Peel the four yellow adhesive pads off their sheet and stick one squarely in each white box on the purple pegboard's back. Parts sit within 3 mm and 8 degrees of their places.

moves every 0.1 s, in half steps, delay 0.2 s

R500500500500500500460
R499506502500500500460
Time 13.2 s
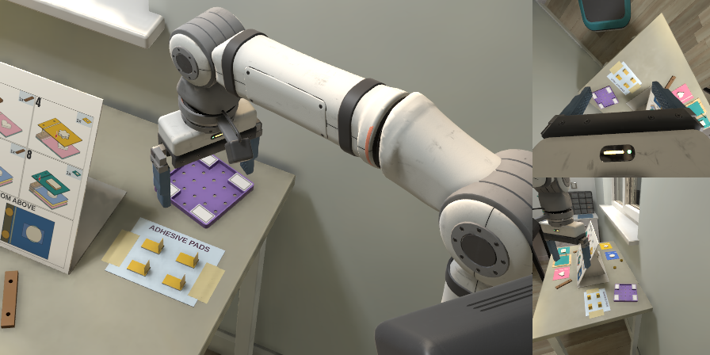C550 R497714424500600499414500449110e564644362

R496516505500502500460
R491534509500508500460
R485552513500518500460
R484566515500528500460
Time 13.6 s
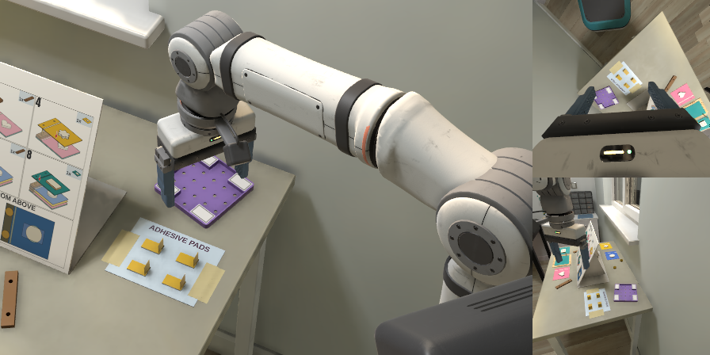C550 R496718425500600499413500451088e563644363

R483574516500534500460
R486576516500536500460
R487576514502538501462
R488576512502538501500
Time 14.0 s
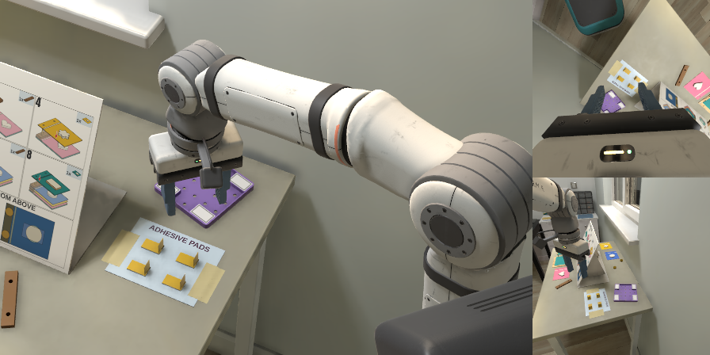C550 R492735429500600499403500476047e557645369

R488576512502538501500
R488576512500538500500
R489576510500536500500
R491576509502536501500
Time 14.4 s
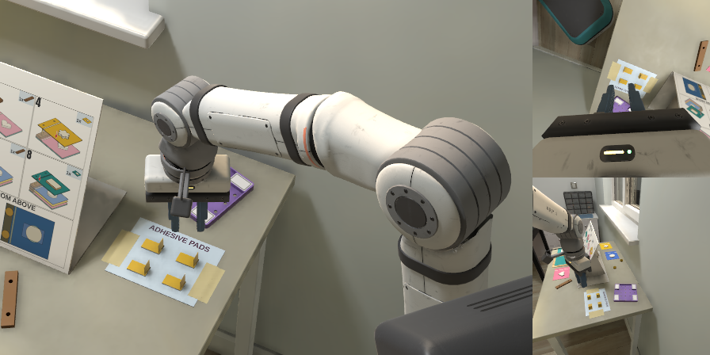C550 R490752431501600499400501504023e550648376

R492578507501536503500
R495578506499536502500
R495580506500534500500
R496572505500524500500
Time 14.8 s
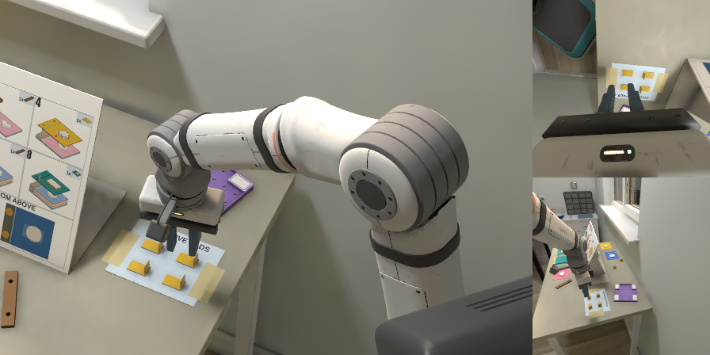C550 R488769433500600499405500531023e542651383

R497556501502512501500
R500536500
R501520498
R500510500
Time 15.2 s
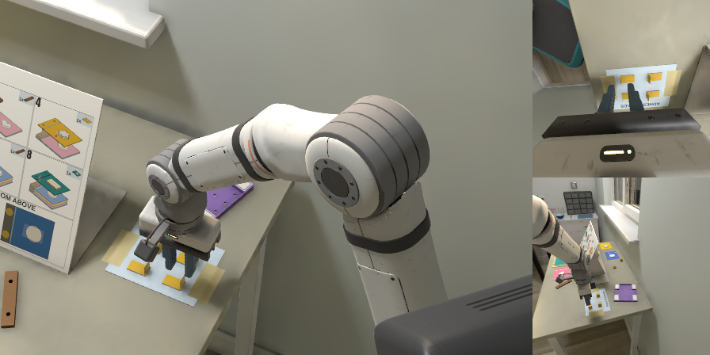C550 R488779434500600500408500539023e536655388

hold
R500500500
hold
hold
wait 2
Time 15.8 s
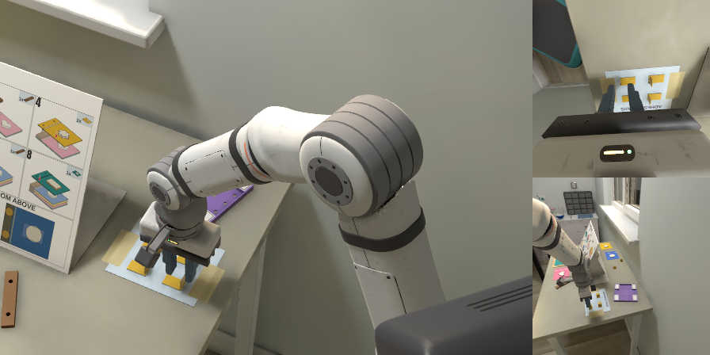C550 R488781434500600500408500539023e536656389

R501506503
R503516504
R504528506500502500500
R503532504
R501530503
R500524500500500500478
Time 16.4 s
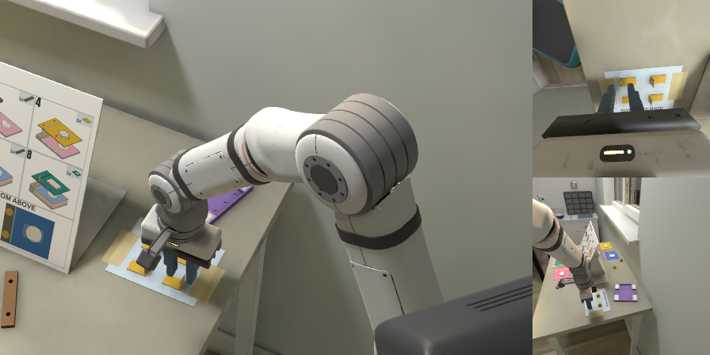C550 R488785434500600500408500539023e533658392

R500518500
R500510500
hold
hold
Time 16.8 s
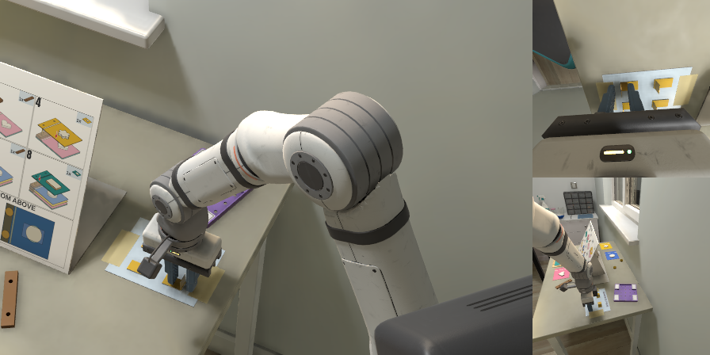C550 R488790435500600500408500540016e531659394

hold
R500500500
hold
hold
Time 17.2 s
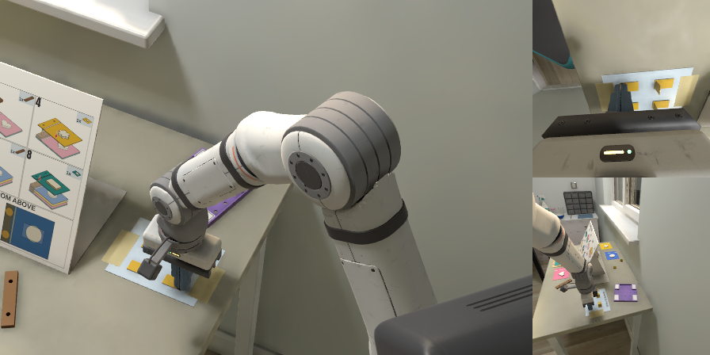C550 R488790435500600500408500540000e531660394

R500494500
R502486501
R506474510
R511466523500502500500
R520464543500508500500
R529468560500512500500
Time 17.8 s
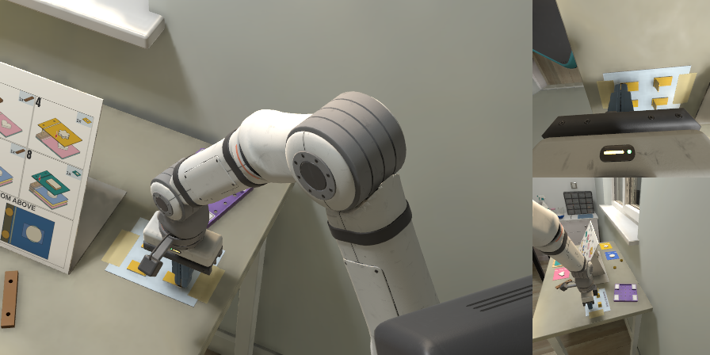C550 R489786436500600500408500540000e534658393

R539472576500514500500
R543478587500516500500
R545482592500518500500
R545488592501518498500
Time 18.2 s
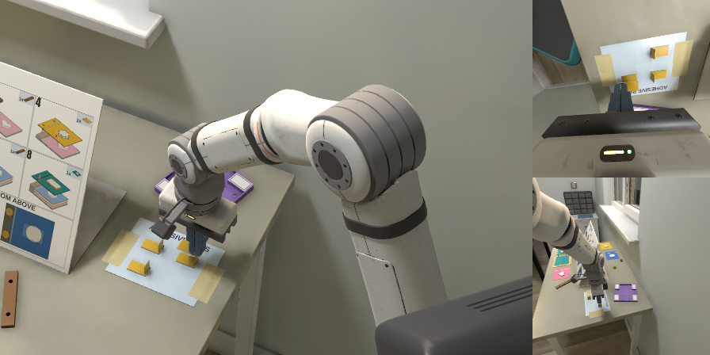C550 R496779450500600500412500548000e539658397

R545492592501518498500
R545494592501516498500
R544498589500514500500
R541504581502514501500
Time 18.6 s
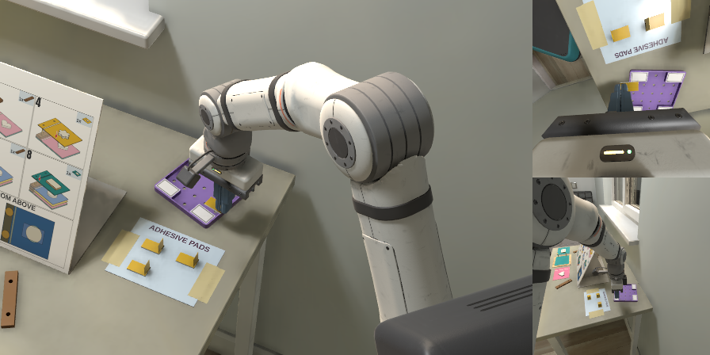C550 R506777469500600500419500559000e543662407

R531510561
R519512540
R508512519501500498500
R504510506
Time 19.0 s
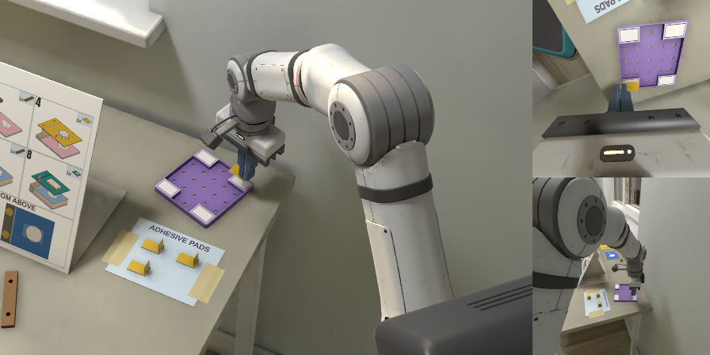C550 R513778485500600500424500565000e545667415

hold
hold
R500500500
hold
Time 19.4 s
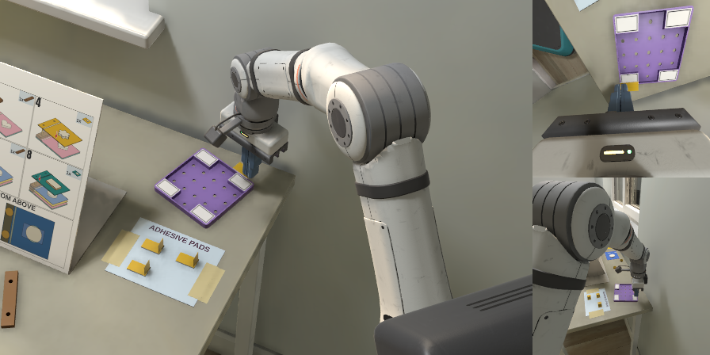C550 R514780486501600500424500565000e544668416

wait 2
R496508498
R495516497
R495524497
R498526499
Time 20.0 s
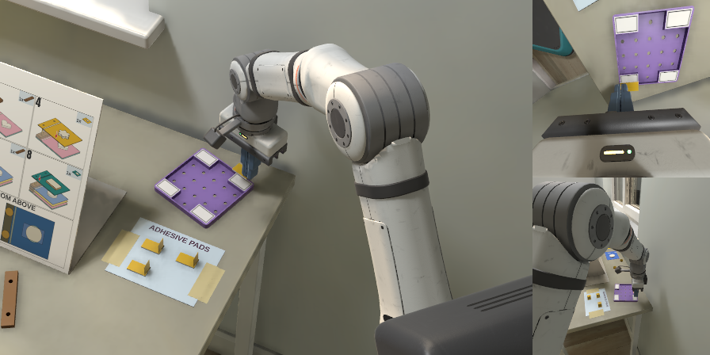C550 R513782486501600500424500565000e544669417

R500524500
R500520500
R501512498
R500506500
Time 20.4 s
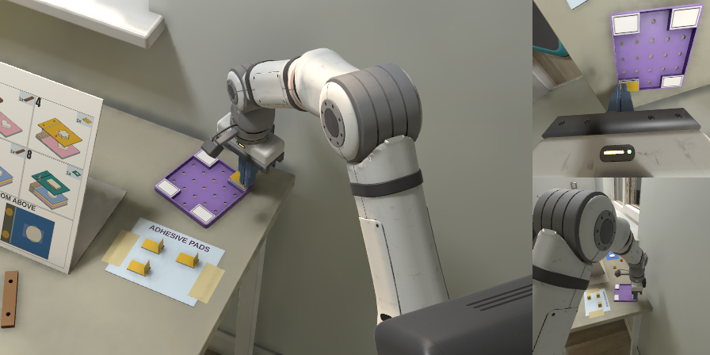C550 R513787486501600500424500565000e543671419

R500502500
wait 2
R500502500500498500522
hold
R500502500500500500500
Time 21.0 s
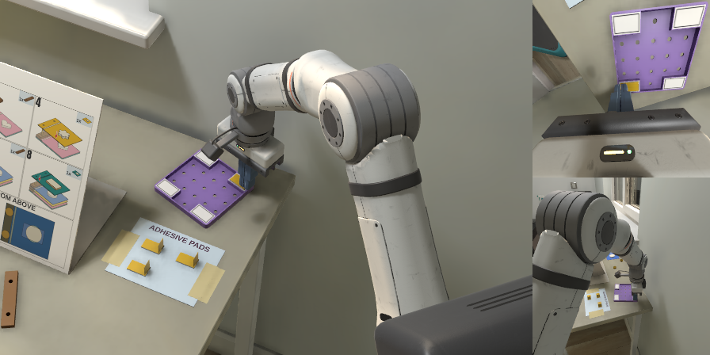C550 R513788486501600500424500565000e543671419

hold
hold
hold
R500502500
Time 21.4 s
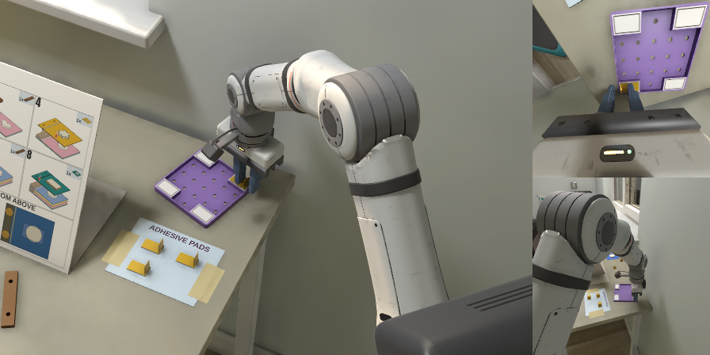C550 R513788486501600500424500564022e543671420

R500506500
R500510500
R500510500
hold
R501512498
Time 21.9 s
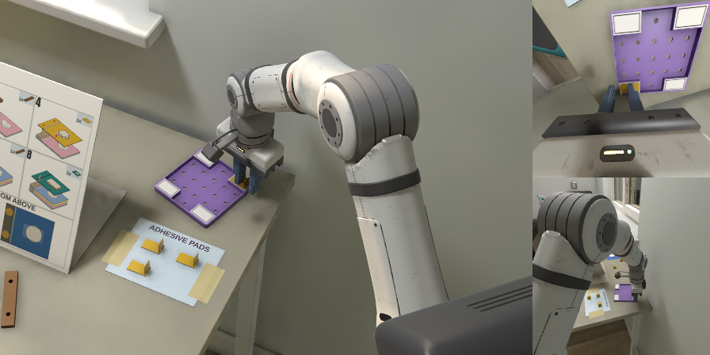C550 R513789486500600501424500564022e542672420

hold
hold
R501498498
R500482496
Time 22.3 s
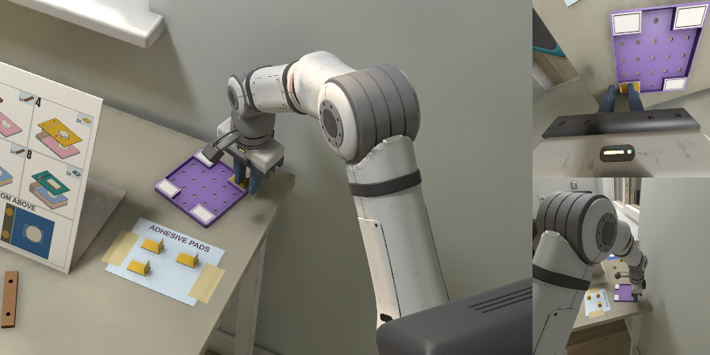C550 R513789486500600501424499564022e542672420

R492462481498496499500
R481450460500492500500
R467458434500486500500
R456470411500480500500
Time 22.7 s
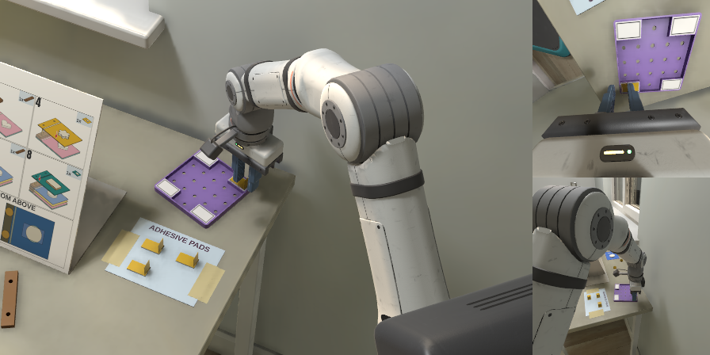C550 R510781480500600500421500561022e543667415

R450484399500476500500
R451492397500476500500
R451502402498478499500
R455508408497480501500
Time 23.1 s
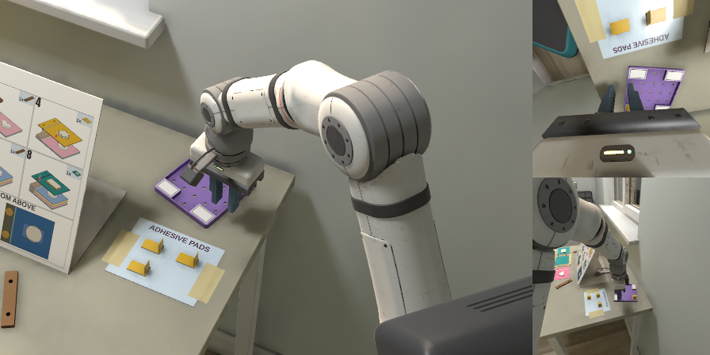C550 R501778462500600501413500549022e540660402

R467514429497486501500
R478516454
R488514479
R497512492
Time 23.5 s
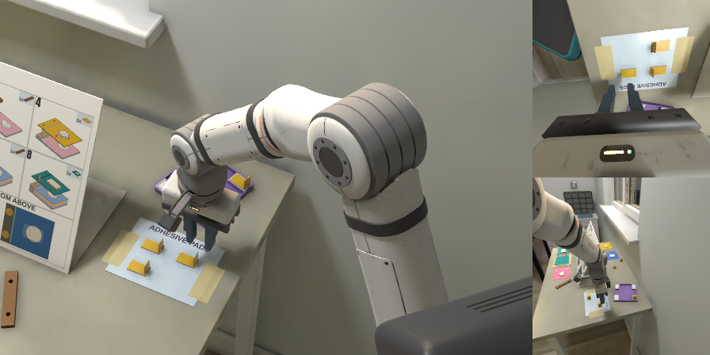C550 R493781446500600500408500540022e537658395

hold
R500504500
hold
hold
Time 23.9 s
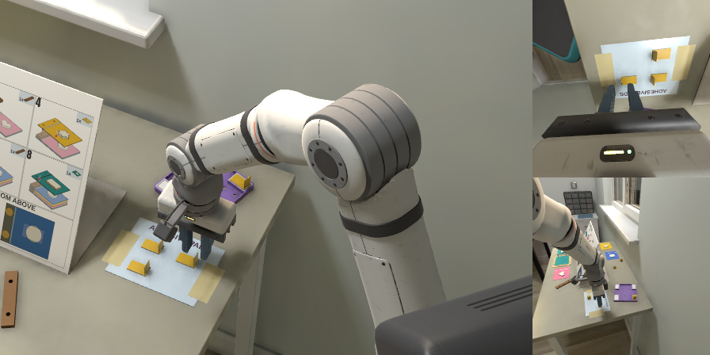C550 R493782445500600500408500540022e536658396

hold
R500506500
R499514502
R499522502
R500526500
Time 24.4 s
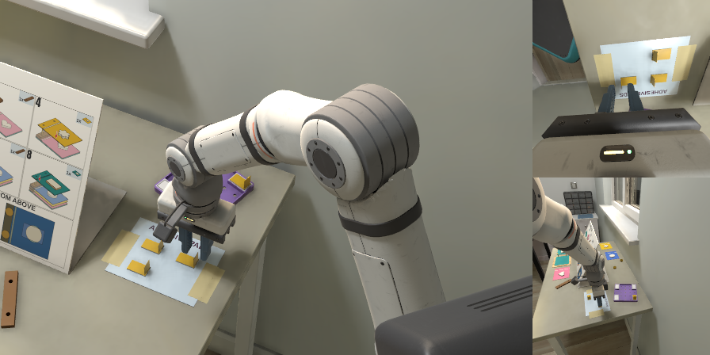C550 R493784446500600500408500540022e536659397

R500524500
R500520500502500501478
R500512500
R500506500
